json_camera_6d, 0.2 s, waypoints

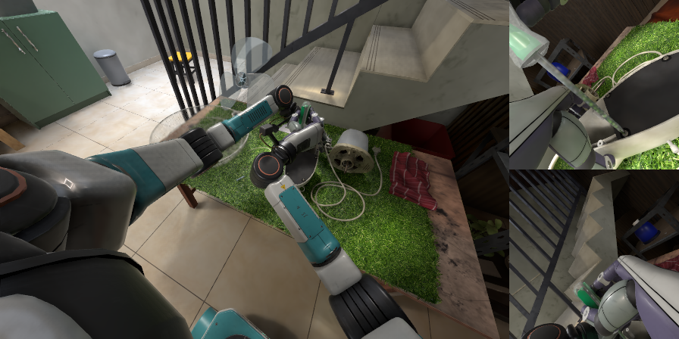R 145 -160 485, 10 -78 61, 98 -3 -20, 17, tips 16 31 121, 21 63 123, 5 62 123, -12 60 120, -27 59 108. L 211 -88 656, 24 55 80, -89 -21 41, 71, tips 15 -6 122, 22 -96 121, 4 -88 123, -12 -87 120, -28 -88 105. Camera 544, 0 -64 -77
{"right": {"position": [0.145, -0.160, 0.485], "rotation": [-0.173, -0.619, -0.766, 0.980, -0.032, -0.195], "gripper": 0.017, "thumb": [0.016, 0.031, 0.121], "index": [0.021, 0.063, 0.123], "middle": [0.005, 0.062, 0.123], "ring": [-0.012, 0.060, 0.120], "little": [-0.027, 0.059, 0.108]}, "left": {"position": [0.211, -0.088, 0.656], "rotation": [-0.390, 0.808, -0.442, -0.890, -0.207, 0.407], "gripper": 0.071, "thumb": [0.015, -0.006, 0.122], "index": [0.022, -0.096, 0.121], "middle": [0.004, -0.088, 0.123], "ring": [-0.012, -0.087, 0.120], "little": [-0.028, -0.088, 0.105]}}

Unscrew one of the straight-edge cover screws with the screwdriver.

{"right": {"position": [0.148, -0.157, 0.489], "rotation": [-0.209, -0.605, -0.769, 0.969, -0.233, -0.080], "gripper": 0.003, "thumb": [0.014, 0.057, 0.110], "index": [0.021, 0.045, 0.118], "middle": [0.005, 0.054, 0.120], "ring": [-0.012, 0.056, 0.118], "little": [-0.027, 0.059, 0.108]}, "left": {"position": [0.213, -0.087, 0.656], "rotation": [-0.390, 0.808, -0.441, -0.890, -0.208, 0.407], "gripper": 0.056, "thumb": [0.015, -0.021, 0.121], "index": [0.022, -0.091, 0.122], "middle": [0.003, -0.082, 0.122], "ring": [-0.012, -0.087, 0.120], "little": [-0.028, -0.088, 0.105]}}
